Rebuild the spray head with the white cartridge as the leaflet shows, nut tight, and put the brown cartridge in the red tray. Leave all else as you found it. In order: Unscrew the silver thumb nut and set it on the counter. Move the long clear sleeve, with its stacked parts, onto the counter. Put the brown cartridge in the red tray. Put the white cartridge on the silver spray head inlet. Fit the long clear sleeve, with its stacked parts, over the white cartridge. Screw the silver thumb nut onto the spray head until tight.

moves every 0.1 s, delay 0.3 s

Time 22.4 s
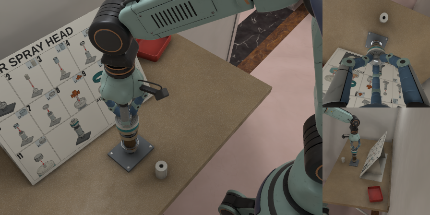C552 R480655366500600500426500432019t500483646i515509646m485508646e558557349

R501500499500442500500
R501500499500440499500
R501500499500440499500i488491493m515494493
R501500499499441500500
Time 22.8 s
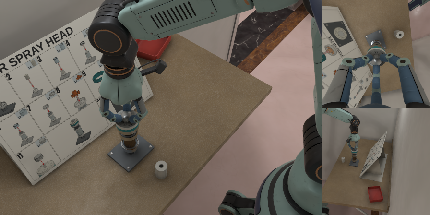C552 R480655366500600500505500400019t500482646i516508646m486508646e558557349

R501500500499444500500t500509496i490493495m511496495
R501500500500462500500t500503499i496498499m504498499
R501500500500484500500t500499500i501500500m499500500
R501500500500495500500t500497500i502501500m497502500
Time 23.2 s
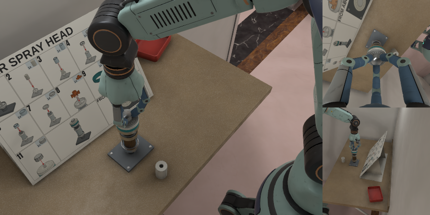C552 R480655365500600500582500442019t500482646i517508646m486508646e558557349

R500501500t500497499i503501499m497502499
Rt500498500
Rt500498500i501500500m498501500
R500500500500504500500i500501500m498501500
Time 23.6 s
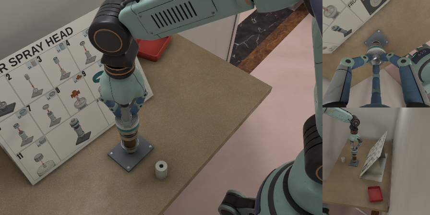C552 R480654365500600500593500464024t500480647i518509646m484509646e558557349

R500499500500525500500i500501501m498501501
R500499500500547500500
R500500500500557500500i500501501
R500500500500558500500
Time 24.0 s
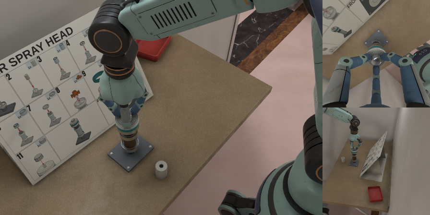C552 R480655365500600500590500457028t500477647i519510646m481511646e558557349

R500500500500560500500
R500500500500559500500
R500500500500558500500
R500500500500559500500
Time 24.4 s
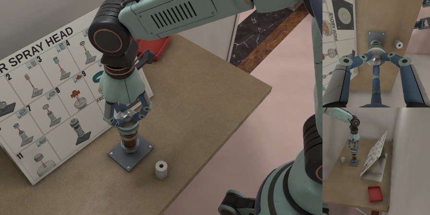C552 R480654365500600500527500404029t500477647i520511647m480511647e558557349

R500500500500559500500
R500500500500559500500
R500500500500559500500
R500500500500559500500
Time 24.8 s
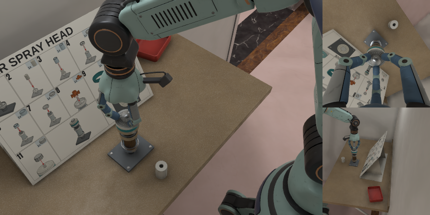C552 R480654365500600500442500418029t500477647i520511647m480511647e558557349

R500500500500560500500
R500500500500559500500
R500500500500558500500
R500500500500559500500
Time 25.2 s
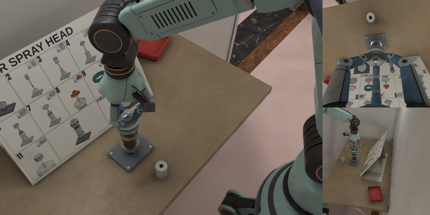C552 R480654365500600500400500494029t500477647i520511647m480511647e558557349

R500500500500558500500
R500500500500558500500
R500500500500559501500
R500500500500559501500
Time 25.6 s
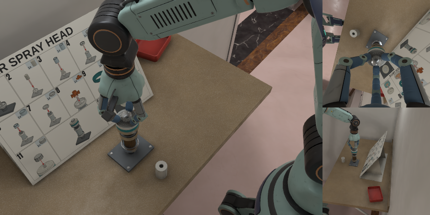C552 R480654365500600500433500574029t500477647i520511647m480511647e558557349

R500500500500560500500
R500500500500558500500
R500500500501559500500
R500500500501560500500
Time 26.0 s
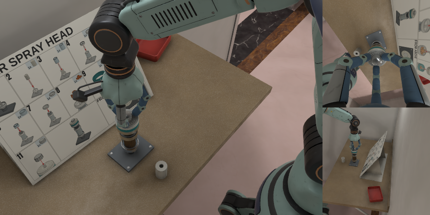C552 R480654365500600499515501599029t500477647i520511647m480511647e558557349

R500500500500559500500
R500500500500556500500t500505500i495497500m505497500
R500500500500542500500
R500500500500524500500t500505500i495497500m505497500
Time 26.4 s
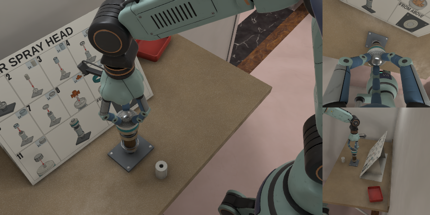C552 R480654365500600500587500550029t500477647i520511647m480511647e558557349

R500500500500508500500t500501500i499500499m505497500
R500500500500492500500t500503499i494497498m504498498
R500500500500469500500t500508496i488494494m510495494
R500500500500451500500t500509495i486493493m511494493
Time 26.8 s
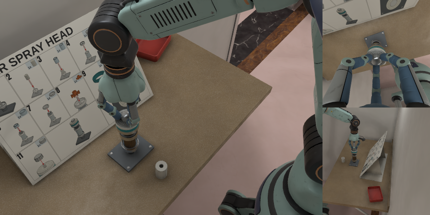C552 R480654365500600500600500499022t500481647i517509648m484509647e558557349

R500500500500443500500t500509496i487492493m512494494
R500500500500441500500t500510496i487490493m513494493
R500499499500441500500t500511495i486489492m515493492
R500499499500441500500i485489491m516493492
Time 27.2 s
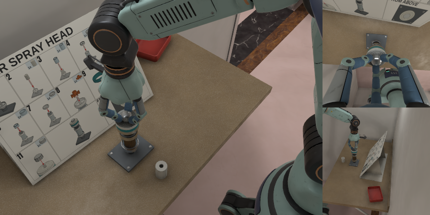C552 R480655366500600500587500550019t500482646i515510647m485508646e558557349

R500500500499441500500
R500500500499440500500i485488491
R500499499500442500500
R500499499500441500500
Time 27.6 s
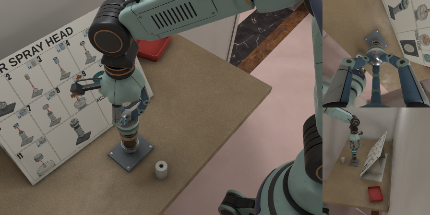C552 R481655366500600500515500599019t500483646i515510647m485508646e558557349

R500500499500440499500
R500500499500441499500
R500500499500441500500
R500500499500440500500i486488491m517494491
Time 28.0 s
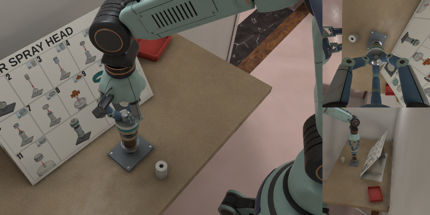C552 R481654366500600500433500574019t500483646i515510647m485508647e558557349

R500500499500441500500
R500500499500441499500
R500500499500441499500
R500500499500442499500
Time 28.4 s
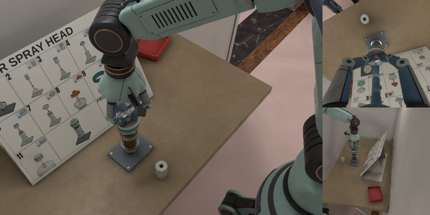C552 R480654366500600500400500493019t500483646i515509646m485508647e558557349

R501500499500440500500
R501500499499440500500
R501500499500440499500
R501500499500440499500i487489492
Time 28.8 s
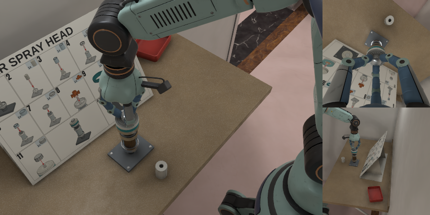C552 R480654366500600500442500419019t500482646i515509646m485508646e558557349

R501500499500440500500
R501500500500441500500
R501500500500442500500
R500500500500445500500t500509496i489492494m512496494
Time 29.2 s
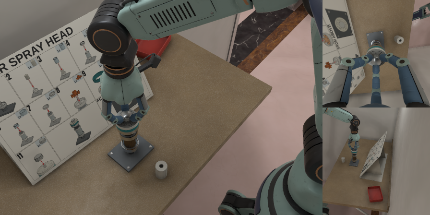C552 R480654365500600500529500404019t500482646i516508646m486508646e558557349

R500500500500464500500t500503499i496497499m504498499
R500500500500484500500t500499500i501500500m499500500
Rt500497500i502501500m497501500
R500500500500499500500t500496500i503501500m497502500
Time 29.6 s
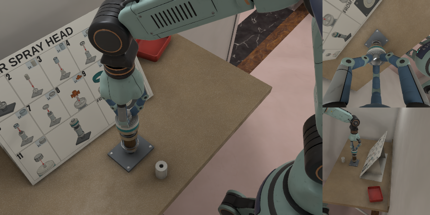C552 R480654365500600500590500456019t500482646i516508647m486508646e558557349

hold
Rt500499500i502501500m498502500
R500500500500504500500
R500500500500525500500i500501499m498501500
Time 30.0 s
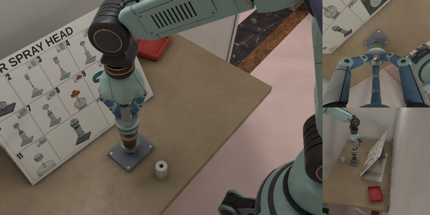C552 R480654365500600500593500464026t500478646i519510647m483509646e558557349

R500500500500547500500t500499500m499501500
R500500500500556500500i500501500
R500500500500558500500
R500500500500560500500
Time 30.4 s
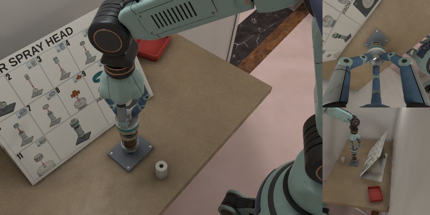C552 R480654365500600500581500441028t500478646i520510647m481511646e558557349

R500500500500560500500
R500500500500560500500
R500500500500560500500
R500499500500559500500
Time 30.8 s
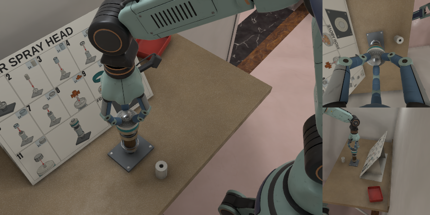C552 R480654365500600500506500400030t500477646i520511647m481511646e558557349

R500499500500559500500
R500500500500558500500
R500500500500559500500
R500500500500559500500
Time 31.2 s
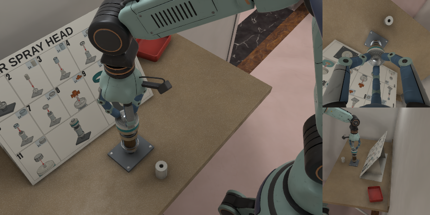C552 R480654365500600500426500433030t500477646i520511647m481511646e558557349

R500500500500559500500
R500500500500558500500
R500500500500559500500
R500499500500559500500
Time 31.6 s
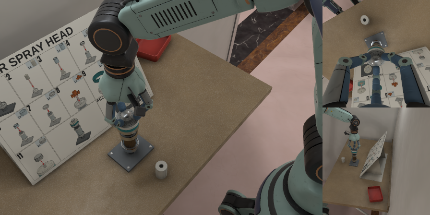C552 R480654365500600500400500505030t500477646i520511647m481511646e558557349

R500499500500558500500
R500500500501559500500
R500500500501559500500
R500500500500559501500
